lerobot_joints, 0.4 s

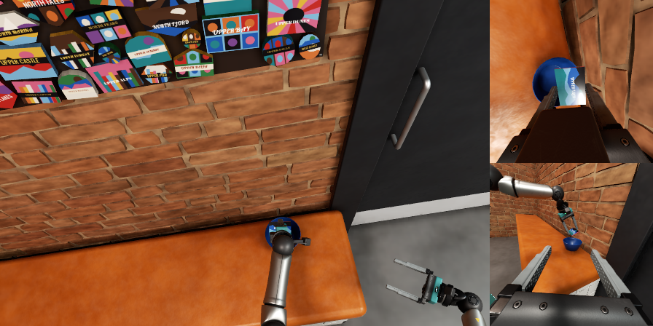R joints -8 29 10 82 -61 70 -101, 386 -204 712, 53 84 -7, 84 -53 3, 80. L joints 44 10 -30 56 18 -62 103, 616 136 651, 52 -3 -85, 84 -12 52, 55. Torso joints 109. Camera 154 179 2045, 48 3 -88, -12 -99 -11
{"right_j1.pos": -7.9, "right_j2.pos": 28.8, "right_j3.pos": 10.3, "right_j4.pos": 82.3, "right_j5.pos": -60.8, "right_j6.pos": 70.0, "right_j7.pos": -100.6, "right_grip.pos": 100, "left_j1.pos": 43.6, "left_j2.pos": 9.9, "left_j3.pos": -30.1, "left_j4.pos": 56.0, "left_j5.pos": 18.4, "left_j6.pos": -62.1, "left_j7.pos": 102.9, "left_grip.pos": 69, "t1.pos": 109.3}

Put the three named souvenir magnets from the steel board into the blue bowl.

{"right_j1.pos": -7.9, "right_j2.pos": 28.8, "right_j3.pos": 10.3, "right_j4.pos": 82.2, "right_j5.pos": -60.8, "right_j6.pos": 70.1, "right_j7.pos": -100.7, "right_grip.pos": 100, "left_j1.pos": 42.6, "left_j2.pos": 4.2, "left_j3.pos": -30.7, "left_j4.pos": 45.8, "left_j5.pos": 4.1, "left_j6.pos": -51.3, "left_j7.pos": 118.7, "left_grip.pos": 57, "t1.pos": 109.2}
